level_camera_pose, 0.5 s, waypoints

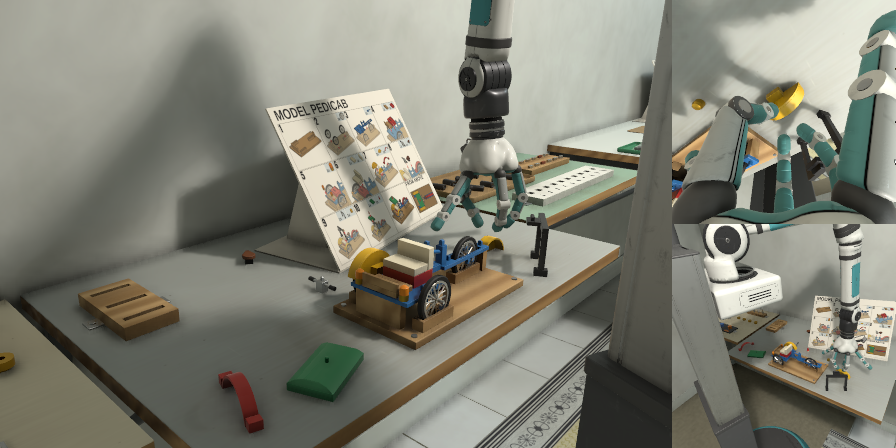R 277 324 992, 10 99 -10, 70 -14 -70, 33, tips 0 -25 147, 112 -36 130, 15 20 147, -15 20 146, -113 -37 129. Base. Camera 388, 0 31 95, 100 0 0
R569581498510599490570486430033t500500500i500500500m500500500r500500500l500500500 B500500500

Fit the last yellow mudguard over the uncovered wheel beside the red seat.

R569588498510599490570486430034i502499498
